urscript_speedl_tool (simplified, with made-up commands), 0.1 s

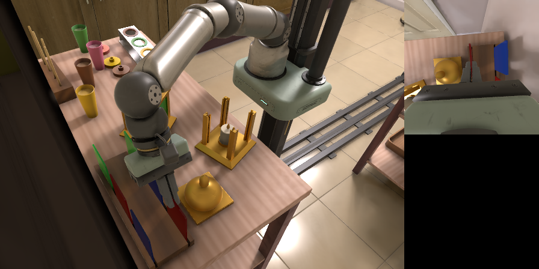R -43 528 317, 24 91 -33, -82 0 -57, 2. Camera 632, 2 73 68, 100 -3 0

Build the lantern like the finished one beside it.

speedl(in_tool([0.027, 0.001, -0.056, 0.00, 0.00, 0.00]), a=5)
rq_move(254)
